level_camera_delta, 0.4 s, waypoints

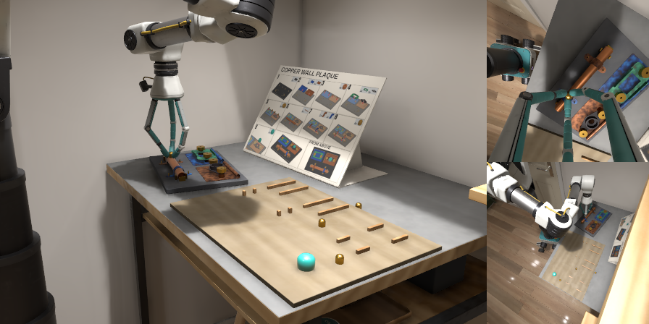R -193 334 1170, 0 100 -1, 89 0 45, 8, tips 0 -8 198, 9 5 198, -11 6 199. Base. Camera 406, 0 29 96, 100 1 0

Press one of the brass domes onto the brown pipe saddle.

R459520582501515500497t500513495i481492492m521487490 B500500500
